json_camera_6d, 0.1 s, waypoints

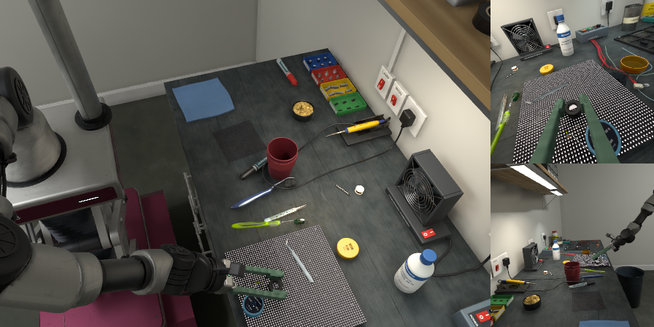R 72 271 898, 81 27 52, 10 80 -59, 27. Camera 919, 1 -60 -80
{"arm": {"position": [0.072, 0.271, 0.898], "rotation": [0.574, -0.530, -0.624, 0.103, 0.803, -0.587], "gripper": 0.027}}

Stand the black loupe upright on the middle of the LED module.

{"arm": {"position": [0.073, 0.265, 0.890], "rotation": [0.573, -0.531, -0.624, 0.103, 0.802, -0.588], "gripper": 0.001}}
